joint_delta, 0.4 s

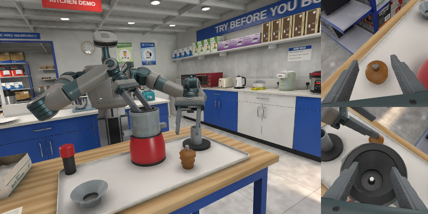R joints 75 12 -63 113 -127 91 47, 615 117 230, 48 43 -76, 66 -75 0, 67. L joints 50 47 -38 104 -117 65 5, 747 260 148, 62 -43 -66, -56 -83 0, 68. Torso joints 716. Camera 1389 -41 390, -94 29 -19, 30 95 -7

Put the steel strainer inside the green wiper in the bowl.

R490503494502490493499505
